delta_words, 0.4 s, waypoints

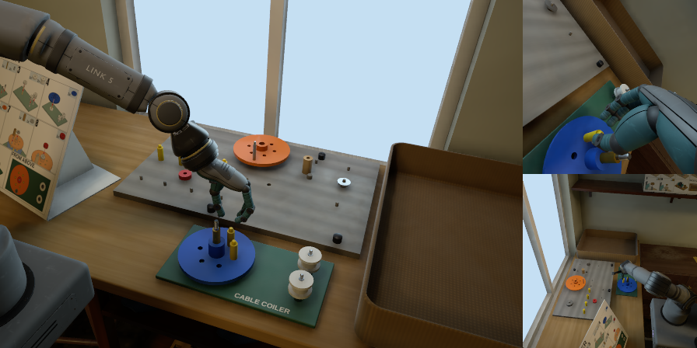R -33 520 631, -3 100 -4, 97 2 -24, 21, tips 13 23 105, 20 56 105, 5 56 106. Base. Camera 613, 2 56 83, 100 -4 0

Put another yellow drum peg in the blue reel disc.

R left 17 up 7 away 175 tipaway 2 ccw 29 open 1t500500500i500501500m500500500
